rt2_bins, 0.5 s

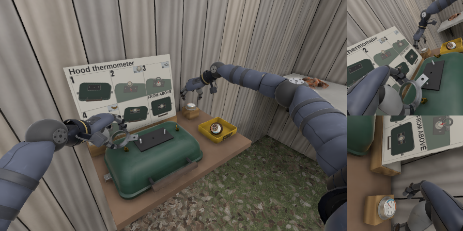R 721 -491 89, 30 -32 -90, 74 67 0, 67, tips 15 6 124, 24 88 126, 6 88 125, -10 40 66, -21 39 60. L 620 -14 131, 13 -40 -91, -51 76 -41, 53, tips 15 -14 125, 24 -80 126, 6 -83 126, -10 -43 56, -22 -42 51. Camera 181 141 486, 62 -58 -53, -67 -74 2

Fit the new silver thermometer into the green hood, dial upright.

0 128 129 98 128 128 130 78 128 128 128 128 128 128 128 128 128 128 128 128 128 128 128 128 128 128 128 128 128 154 127 128 127 128 128 128 128 128 128 128 128 128 128 128 128
